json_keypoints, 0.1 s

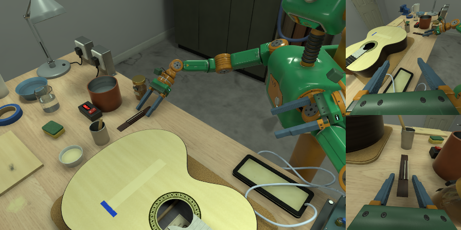R 616 -67 14, 62 61 -49, 71 -71 1, 50. L 212 231 212, 85 -15 -50, -19 -98 -4, 80. Camera 469 706 700, 3 -73 -68, -100 2 -6
{"right": {"points": [542.3, -141.0, 72.7, 591.7, -42.9, 13.3, 641.1, -92.1, 13.8]}, "left": {"points": [110.0, 249.1, 271.8, 202.7, 182.2, 210.0, 222.1, 280.2, 213.8]}}

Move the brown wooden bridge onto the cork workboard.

{"right": {"points": [542.1, -141.2, 72.6, 591.3, -43.1, 12.9, 640.7, -92.3, 13.5]}, "left": {"points": [110.2, 248.8, 271.7, 203.0, 182.0, 209.9, 222.4, 280.0, 213.9]}}
